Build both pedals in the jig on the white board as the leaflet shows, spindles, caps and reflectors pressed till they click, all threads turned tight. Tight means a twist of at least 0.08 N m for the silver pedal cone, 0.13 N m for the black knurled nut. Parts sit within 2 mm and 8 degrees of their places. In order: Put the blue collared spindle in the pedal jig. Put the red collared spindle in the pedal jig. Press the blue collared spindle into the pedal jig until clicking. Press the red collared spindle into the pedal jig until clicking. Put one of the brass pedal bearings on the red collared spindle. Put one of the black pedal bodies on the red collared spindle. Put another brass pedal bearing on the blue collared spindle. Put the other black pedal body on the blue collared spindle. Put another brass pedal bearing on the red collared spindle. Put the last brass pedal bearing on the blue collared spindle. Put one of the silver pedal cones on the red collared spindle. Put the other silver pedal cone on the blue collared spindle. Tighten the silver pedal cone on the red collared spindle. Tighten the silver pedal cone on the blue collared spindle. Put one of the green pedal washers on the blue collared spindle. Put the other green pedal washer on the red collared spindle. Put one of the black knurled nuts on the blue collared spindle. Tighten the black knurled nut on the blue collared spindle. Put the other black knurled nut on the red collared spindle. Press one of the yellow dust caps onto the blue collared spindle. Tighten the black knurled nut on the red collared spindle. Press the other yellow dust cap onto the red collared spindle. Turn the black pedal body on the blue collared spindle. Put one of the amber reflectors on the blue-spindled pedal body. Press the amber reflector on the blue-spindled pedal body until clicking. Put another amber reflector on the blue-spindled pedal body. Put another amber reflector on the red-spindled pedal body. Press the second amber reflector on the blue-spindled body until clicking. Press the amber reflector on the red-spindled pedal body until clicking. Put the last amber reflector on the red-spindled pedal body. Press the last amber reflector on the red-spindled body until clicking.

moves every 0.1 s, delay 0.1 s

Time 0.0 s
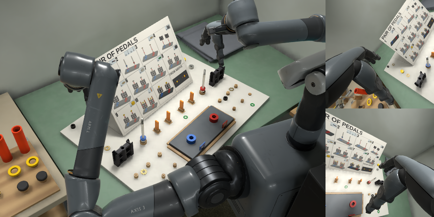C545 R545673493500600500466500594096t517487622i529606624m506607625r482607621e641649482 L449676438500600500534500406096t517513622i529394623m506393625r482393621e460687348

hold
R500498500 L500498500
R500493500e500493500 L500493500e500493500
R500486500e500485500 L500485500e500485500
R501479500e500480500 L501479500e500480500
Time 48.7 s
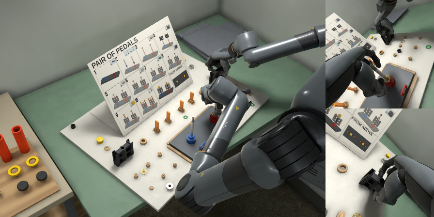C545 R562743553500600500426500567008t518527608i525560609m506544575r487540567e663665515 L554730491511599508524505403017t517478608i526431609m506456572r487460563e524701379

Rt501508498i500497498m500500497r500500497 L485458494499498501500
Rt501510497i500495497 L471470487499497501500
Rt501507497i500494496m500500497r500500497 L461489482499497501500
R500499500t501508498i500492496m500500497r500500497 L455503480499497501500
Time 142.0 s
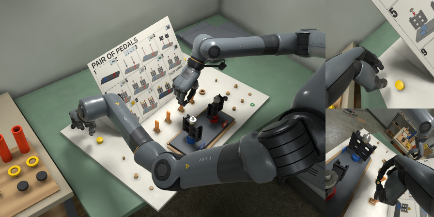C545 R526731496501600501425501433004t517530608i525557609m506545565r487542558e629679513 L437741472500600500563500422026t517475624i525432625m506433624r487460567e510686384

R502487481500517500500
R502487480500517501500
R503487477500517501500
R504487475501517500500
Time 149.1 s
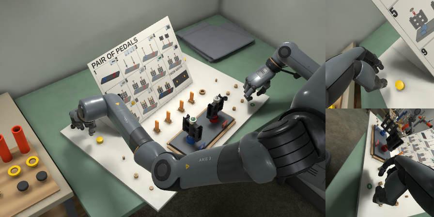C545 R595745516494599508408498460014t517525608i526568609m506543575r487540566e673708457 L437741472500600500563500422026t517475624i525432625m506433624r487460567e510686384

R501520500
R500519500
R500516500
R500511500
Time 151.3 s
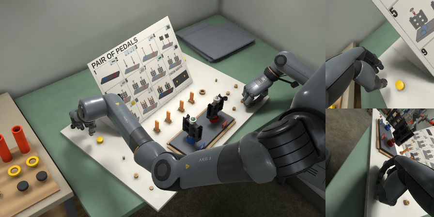C545 R595755516493599509409498460004t518530608i525558609m506544572r487540564e673708456 L437741472500600500563500422026t517475624i525432625m506433624r487460567e510686384

R500482500m500500497
R500477500m500500497r500500497
R500474500
R500483500m500500497r500501498
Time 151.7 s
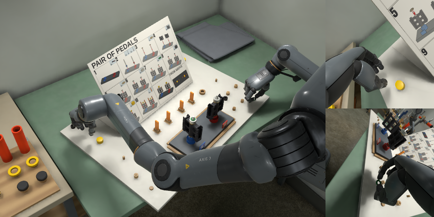C545 R595746516493599509409498460004t517530608i525558609m506544568r487540560e674708457 L437741472500600500563500422026t517475624i525432625m506433624r487460567e510686384

Re497501500
hold
R500500500
R500497500
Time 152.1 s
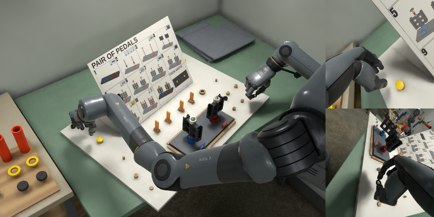C545 R595743516493599509409498460004t517530608i525558609m506544566r487541559e674708457 L437741472500600500563500422026t517475624i525432625m506433624r487460567e510686384

R497485498500504500500
R492473495500508500500
R481470488501511500500
R469473481501512500500
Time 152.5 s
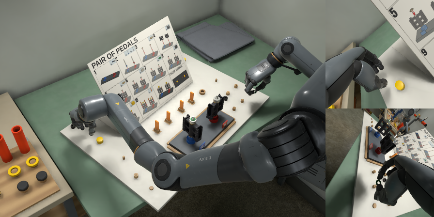C545 R592736515494599510406498467004t517530608i525558609m506544565r487541559e673708457 L437741472500600500563500422026t517475624i525432625m506433624r487460567e510686384

R462474478501511500500e480509497
R461476477501510500500e476509500
R461477477501510500500
R461476477501510500500
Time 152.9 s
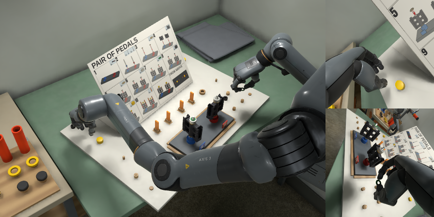C545 R576725506496599513401499483004t517530608i525558609m506544565r487541559e666711456 L437741472500600500563500422026t517475624i525432625m506433624r487460567e510686384

R461475476500510500500
R461477476500510501500
R463482478501511501500
R468489481501512500500
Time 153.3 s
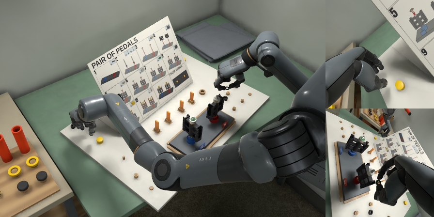C545 R559715496498599514400498499004t517530608i525558609m506544565r487541559e653714459 L437741472500600500563500422026t517475624i525432625m506433624r487460567e510686384

R480504487501510500500e489501501
R492516495501508500500
R500514499
R501505500500501501500t502504498m500501500r500501499
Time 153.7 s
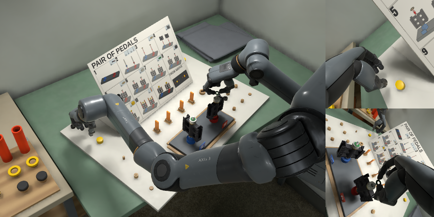C545 R552718492501599516401499513004t517530608i525558609m506544565r487541559e647715460 L437741472500600500563500422026t517475624i525432625m506433624r487460567e510686384

hold
R500500500500500500500
hold
R500500500
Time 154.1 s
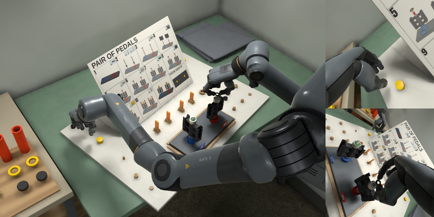C545 R552718492500599516401498513005t518530608i525558609m506544565r487542558e648715459 L437741472500600500563500422026t517475624i525432625m506433624r487460567e510686384

R500500500500501500500
R500502500
R500504500
R500505500
